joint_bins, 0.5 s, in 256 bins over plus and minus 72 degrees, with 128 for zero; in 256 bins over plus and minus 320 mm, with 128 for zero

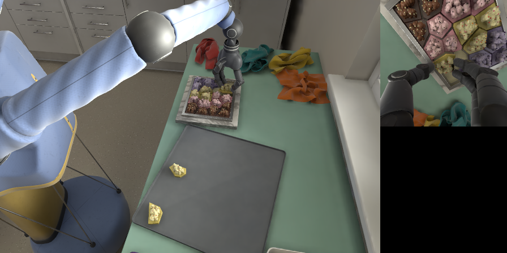R joints 117 -6 -119 68 -71 36 34, 859 186 75, 0 0 -100, -62 78 0, 41, tips 0 -32 176, 15 31 178, -15 32 178. Torso joints 465. Base. Camera 634 -766 835, 3 69 -73, 100 -8 -3

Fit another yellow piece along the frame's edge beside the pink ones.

128 128 128 128 128 128 128 43 128 128 128 128 128 128 128 128 128 128 128 128 128
